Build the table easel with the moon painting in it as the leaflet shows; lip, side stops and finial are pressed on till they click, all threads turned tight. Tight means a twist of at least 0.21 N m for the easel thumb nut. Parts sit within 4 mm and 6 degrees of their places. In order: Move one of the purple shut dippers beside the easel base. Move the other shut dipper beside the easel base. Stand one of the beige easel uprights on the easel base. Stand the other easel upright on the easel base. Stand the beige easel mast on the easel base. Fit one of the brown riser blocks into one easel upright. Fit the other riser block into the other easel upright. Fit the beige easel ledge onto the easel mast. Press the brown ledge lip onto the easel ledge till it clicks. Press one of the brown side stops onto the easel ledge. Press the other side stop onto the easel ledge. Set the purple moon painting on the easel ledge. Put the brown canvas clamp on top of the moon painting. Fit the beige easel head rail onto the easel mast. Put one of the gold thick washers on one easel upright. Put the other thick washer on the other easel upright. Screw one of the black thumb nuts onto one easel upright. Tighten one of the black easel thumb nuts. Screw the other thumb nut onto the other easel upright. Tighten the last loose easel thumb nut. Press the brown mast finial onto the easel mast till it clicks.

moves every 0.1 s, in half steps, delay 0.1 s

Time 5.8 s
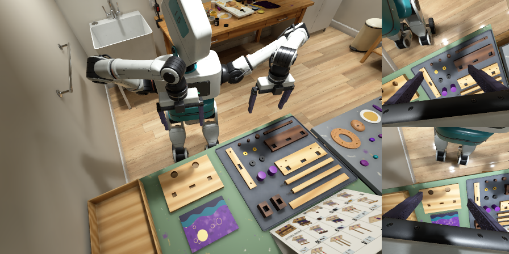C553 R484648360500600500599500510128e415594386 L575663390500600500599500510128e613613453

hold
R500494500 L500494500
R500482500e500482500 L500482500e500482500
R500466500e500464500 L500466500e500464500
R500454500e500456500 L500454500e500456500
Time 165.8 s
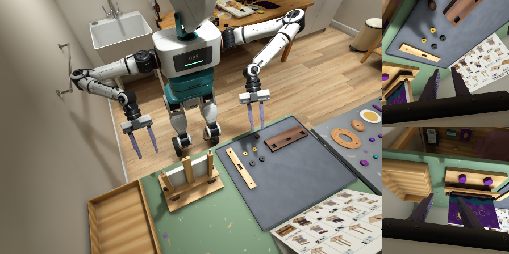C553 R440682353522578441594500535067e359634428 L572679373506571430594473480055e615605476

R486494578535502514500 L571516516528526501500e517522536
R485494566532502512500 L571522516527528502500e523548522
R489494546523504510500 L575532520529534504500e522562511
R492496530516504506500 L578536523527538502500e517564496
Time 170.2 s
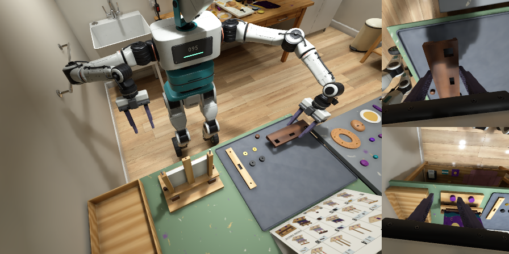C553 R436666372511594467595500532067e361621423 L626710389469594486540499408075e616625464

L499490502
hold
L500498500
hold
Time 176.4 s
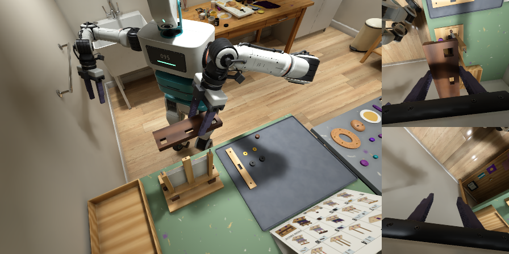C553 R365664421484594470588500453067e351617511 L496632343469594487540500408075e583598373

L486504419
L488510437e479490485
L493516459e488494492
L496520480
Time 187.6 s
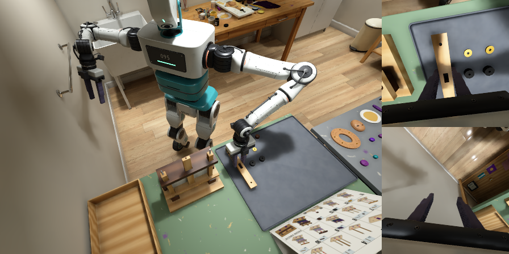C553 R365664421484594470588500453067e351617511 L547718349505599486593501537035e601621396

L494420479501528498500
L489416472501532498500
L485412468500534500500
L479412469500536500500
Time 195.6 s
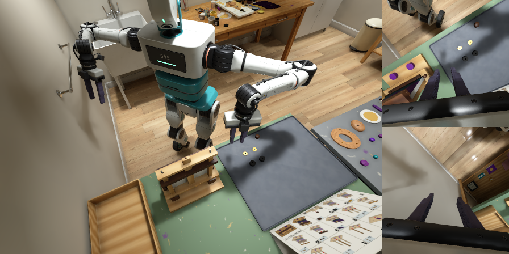C553 R365664421484594470588500453067e351617511 L543680357499600497599502514032e604624403

L558596534504448498500e517512578
L556598530504446498500e512508569
L552598526501450498500e505500552
L544594522501454498500e504498538
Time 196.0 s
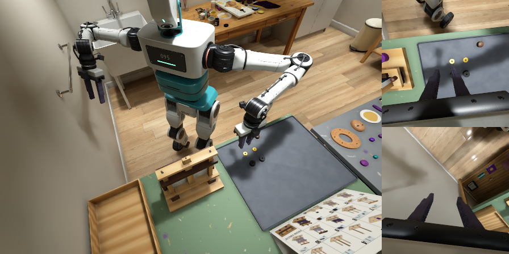C553 R365664421484594470588500453067e351617511 L555702364500600500585500552032e607625418

L529578515500468500500e501500520
L513554506500484500500e502500504
L503530503
hold
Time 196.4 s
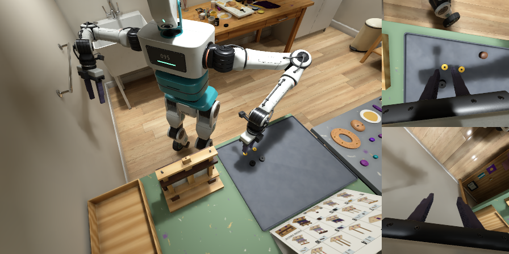C553 R365664421484594470588500453067e351617511 L559715366500600501576500565032e607625419

hold
hold
hold
L498510499499500502500
L498524499
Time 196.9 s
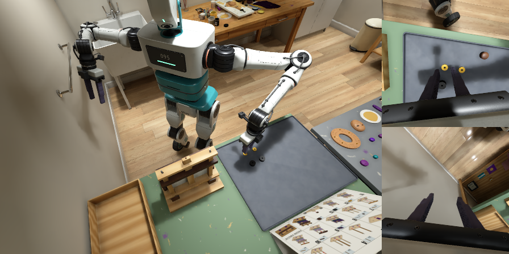C553 R365664421484594470588500453067e351617511 L559715366500600500576500565032e607625419

L498536499
L498542499
L498534499e498490475
L500524500e499488480
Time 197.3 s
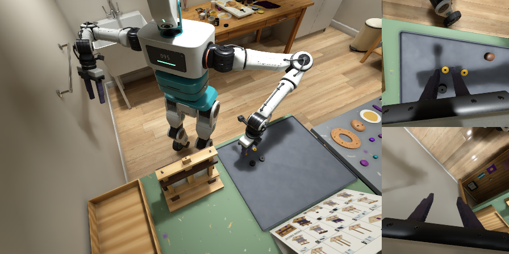C553 R365664421484594470588500453067e351617511 L559723366500600500576500565032e606624414

L500514500e500486487
L500510500e499490489
Le500496494
hold
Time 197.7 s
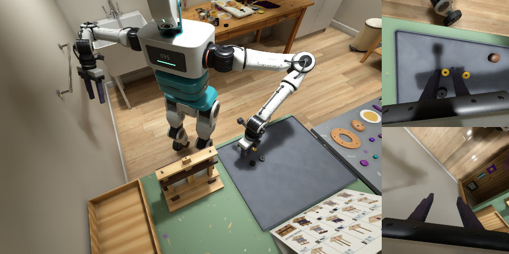C553 R365664421484594470588500453067e351617511 L559726366500600500576500565032e606622412

hold
hold
L500500500500500500480
hold
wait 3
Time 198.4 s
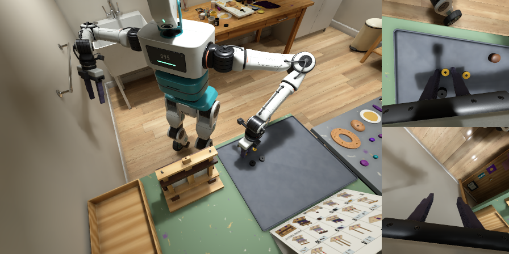C553 R365664421484594470588500453067e351617511 L559726366500600500576500565020e606622412

hold
L500492500
L500476500
L493454499500500500490
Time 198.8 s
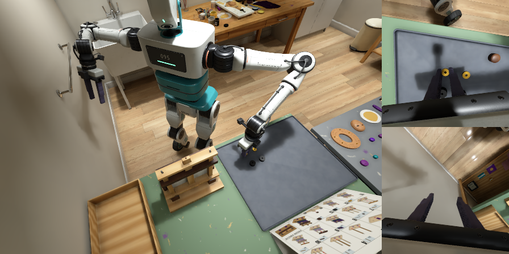C553 R365664421484594470588500453067e351617511 L559725366500600500576500565020e606622413

L478430494500502500500
L465416491
L455410490501504498500e499508486
L448410487e496510468
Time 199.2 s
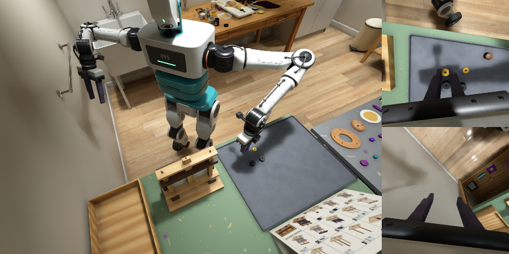C553 R365664421484594470588500453067e351617511 L553709364500600500577501564020e606622414

L445410484502502501500e489502448
L441412483502502501500e486498437
L438414480e480494425
L437416478500502500500
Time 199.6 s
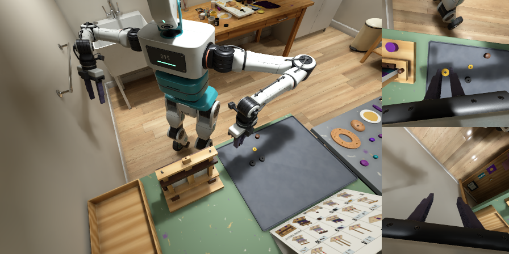C553 R365664421484594470588500453067e351617510 L541689361500600500578500563020e603622401

L435420478
L432422475500502500500
L430424471
L430428468502502501500
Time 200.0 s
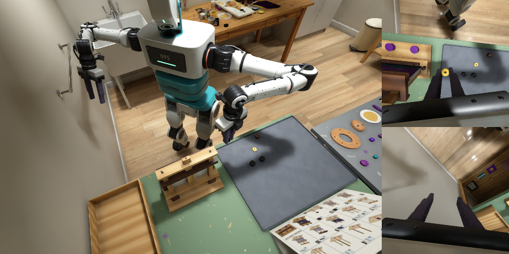C553 R365664421484594470588500453067e351617510 L526671356500600500579500561020e593616382

L428430467e438454428
L426432463499502502500e433452434
L425436459497504500500
L424444456
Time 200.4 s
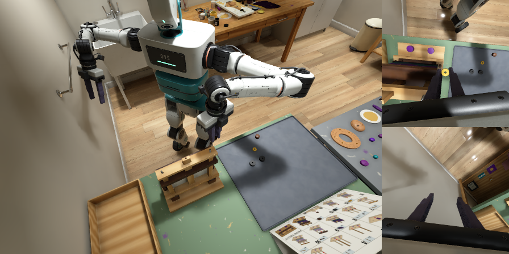C553 R365664421483594470588500453067e351617510 L510655349500600500580500560020e578607366

L423446452500502500500
L424450447499504502500
L423458442499504502500
L423466436499504502500e416468472
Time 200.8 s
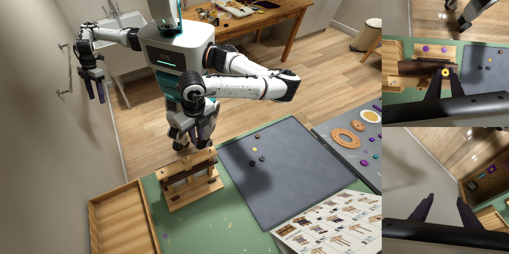C553 R365664421483594470588500453067e351617510 L495645340500600501581499558020e564601359

L424474432499504502500e414462481
L428484424497504500500e413464488
L432494420497506500500e408480490
L439504424496506502500e413494491
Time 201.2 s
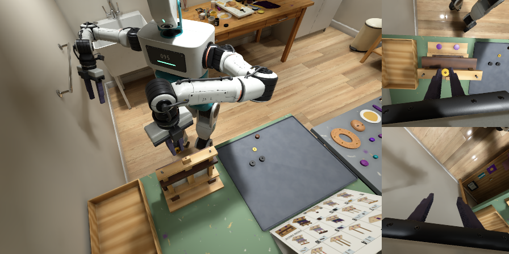C553 R365664421483594470588500453067e351617511 L476638323500600502583499555020e537592354

L454516437497504500500
L471524457497504500500
L487530478
L498526490
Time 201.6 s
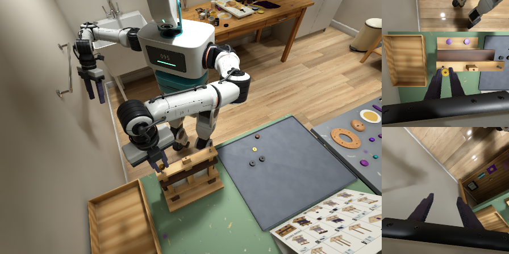C553 R365664421484594470588500453067e351617510 L466642312500600501585499552020e526594353

L501512496
hold
hold
hold
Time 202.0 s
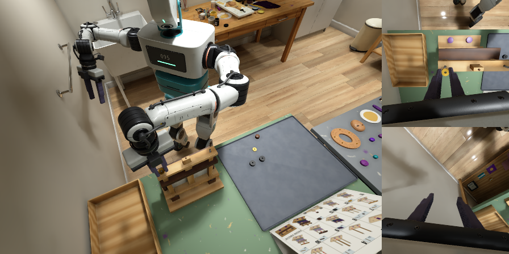C553 R365664421484594470588500453067e351617511 L466644311500600500585500552020e526595352

L499504504
L496506507
L495508506
L495508506
L499508504
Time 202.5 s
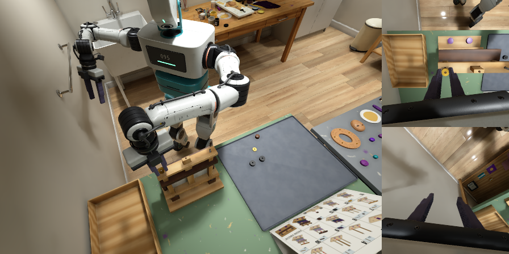C553 R365664421484594470588500453067e351617511 L466646312500600500585500552020e527595352

L500510500
L500512500
L500512500
L500510500
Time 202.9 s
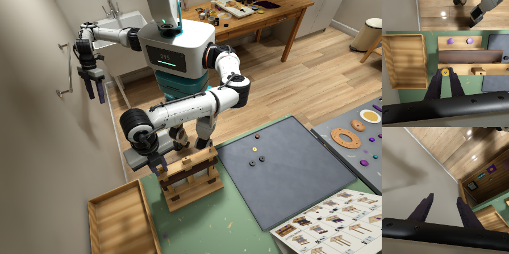C553 R365664421484594470588500453067e351617511 L465648312500600500585500552020e527596352

L500510500
L500512500
L500512500
L500508500
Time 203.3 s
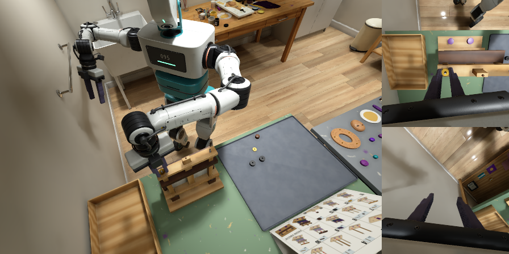C553 R365664421484594470588500453067e351617511 L465651313500600500585500552020e528598351

hold
hold
L500500500500500500510
hold
hold
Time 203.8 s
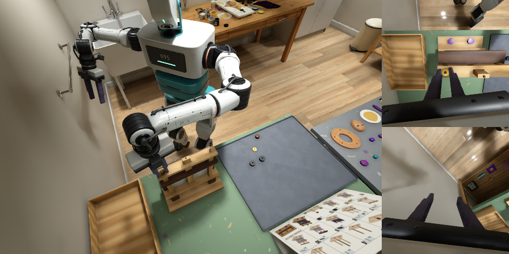C553 R365664421484594470588500453067e351617511 L465651313500600500585500552020e528598351

hold
L500494500
L500478500
L503466505
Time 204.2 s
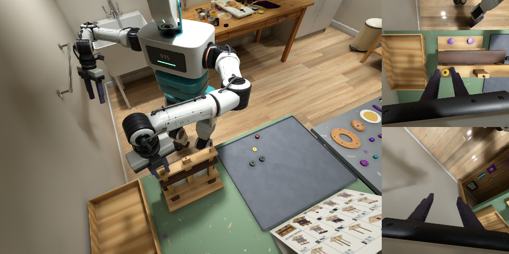C553 R365664421484594470588500453067e351617511 L465650313500600500585500552030e528597352

L510462516500498500500
L525466535501494498500e533478508
L543472561501490498500e565480511
L561484579501486498500e589492513
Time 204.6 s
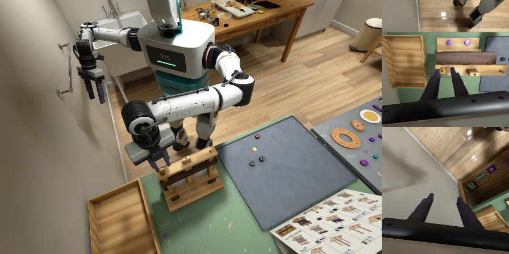C553 R365664421484594470588500453067e351617511 L469643318500600500583500555030e536593353

L577496588503484500500
L586510587504486501500
L591524581504486501500
L592536574504488501503
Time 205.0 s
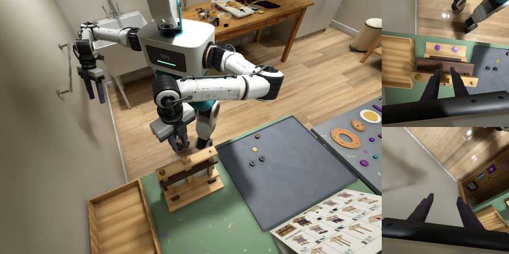C553 R365664421484594470588500453067e351617511 L487643337500600501577500564030e559597358

L594548565504488501500
L595558558504490501500
L595564553504492501500
L594568547503492500500
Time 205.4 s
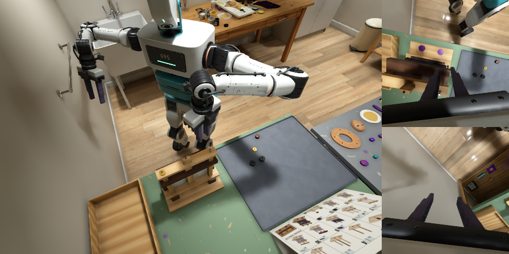C553 R365664421484594470588500453067e351617511 L508654350498600502571500570033e582608370

L592572543503492500500
L592574537503492500500
L592576534502492501500
L590576533500494500500e549548611
